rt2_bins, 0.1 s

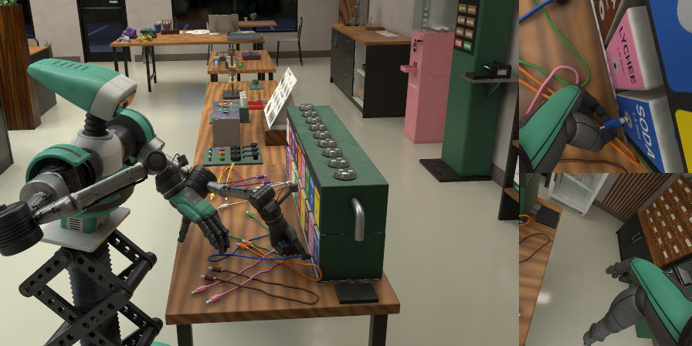R 472 -328 263, 1 0 -100, 99 -17 1, 96, tips 15 -12 123, 21 106 124, 4 106 125, -13 107 122, -28 104 102. L 679 5 56, 67 -44 -60, 17 -69 70, 3, tips 17 -34 124, 16 -59 125, 7 -45 63, -10 -43 55, -22 -42 51. Base. Camera 823 -1428 875, -18 92 -36, 98 18 -2

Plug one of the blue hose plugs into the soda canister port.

0 128 128 128 128 128 128 0 128 128 128 128 128 128 128 128 128 128 128 128 128 128 128 126 128 128 128 128 128 255 128 130 129 128 127 129 128 128 128 128 128 128 128 128 128 128 128 128
